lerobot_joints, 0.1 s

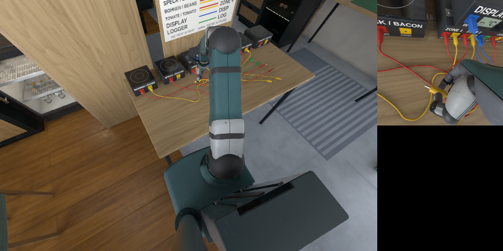R joints 20 49 80 46 19, 605 -171 892, -40 36 -84, 66 -52 -54, 2, tips 18 34 106, 18 57 108, 7 45 63. Torso joints 646. Base. Head -23 62. Camera -1 148 1579, 43 -18 -88, -39 -92 0
{"j1.pos": 20.0, "j2.pos": 49.1, "j3.pos": 80.1, "j4.pos": 46.3, "j5.pos": 19.4, "grip.pos": 2, "thumb_x.pos": 17.6, "thumb_y.pos": 34.4, "thumb_z.pos": 105.5, "index_x.pos": 18.5, "index_y.pos": 56.7, "index_z.pos": 108.0, "middle_x.pos": 6.5, "middle_y.pos": 45.3, "middle_z.pos": 62.7, "t1.pos": 646.3, "forward.pos": 0.0, "left.pos": 0.0, "turn_left.pos": 0.0, "pan.pos": -22.7, "tilt.pos": 62.0}

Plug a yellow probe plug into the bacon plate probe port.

{"j1.pos": 18.2, "j2.pos": 46.7, "j3.pos": 85.2, "j4.pos": 37.7, "j5.pos": 36.8, "grip.pos": 0, "thumb_x.pos": 19.8, "thumb_y.pos": 48.8, "thumb_z.pos": 97.5, "index_x.pos": 22.4, "index_y.pos": 39.9, "index_z.pos": 96.1, "middle_x.pos": 6.6, "middle_y.pos": 45.3, "middle_z.pos": 62.8, "t1.pos": 646.3, "forward.pos": 0.0, "left.pos": 0.0, "turn_left.pos": 0.0, "pan.pos": -22.6, "tilt.pos": 62.0}
